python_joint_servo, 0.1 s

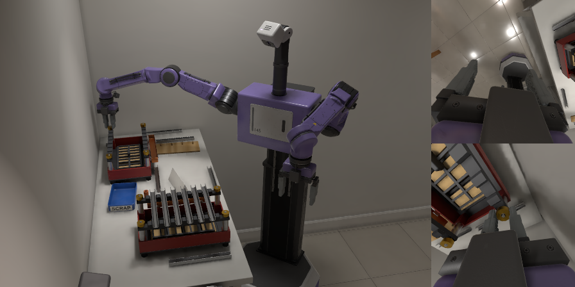R joints 149 57 -47 45 19 -89 -60, 290 -801 1036, 0 1 -100, 34 -94 -1, 25. L joints 141 18 17 64 5 -97 36, 601 301 1162, 0 0 -100, 0 -100 0, 94. Torso joints 782. Base. Camera 1759 678 1975, -76 -45 -46, -50 86 -1
right.servo_j([2.605, 0.988, -0.822, 0.778, 0.335, -1.545, -1.040])
right.gripper.move(0.025)
left.servo_j([2.460, 0.313, 0.294, 1.117, 0.087, -1.698, 0.631])
left.gripper.move(0.094)
torso.move(0.782)
base.move(0.000, 0.000, 0.000)

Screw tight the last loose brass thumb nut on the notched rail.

right.servo_j([2.557, 0.968, -0.856, 0.773, 0.417, -1.545, -0.693])
right.gripper.move(0.000)
